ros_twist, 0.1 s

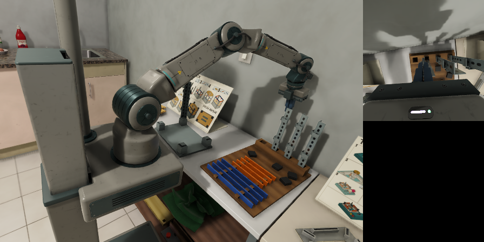R 775 -88 267, 26 1 -97, 3 -100 0, 2. Base. Camera -148 -513 604, 52 71 -47, 83 -54 11

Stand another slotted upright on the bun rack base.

twist: {linear: {x: 0.002, y: -0.001, z: 0.085}, angular: {x: 0.00, y: 0.00, z: 0.00}}
gripper: {position: 0.000}
cmd_vel: {linear: {x: 0.000, y: 0.000}, angular: {z: 0.00}}
